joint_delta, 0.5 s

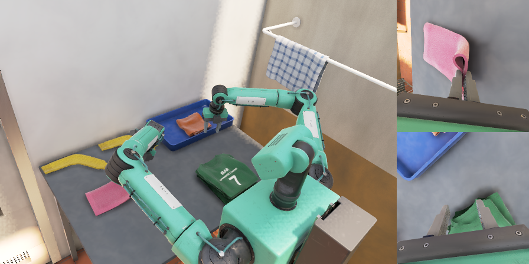R joints 112 48 -106 99 -80 85 -101, 616 -272 186, 9 0 -100, -50 -87 -5, 50. L joints 104 8 -120 69 -85 97 -124, 687 127 88, -1 54 -84, 0 -84 -54, 5. Torso joints 537. Base. Camera -193 639 1100, 56 -57 -61, -66 -75 9

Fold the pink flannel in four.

L441381471385481540508499 B500500500
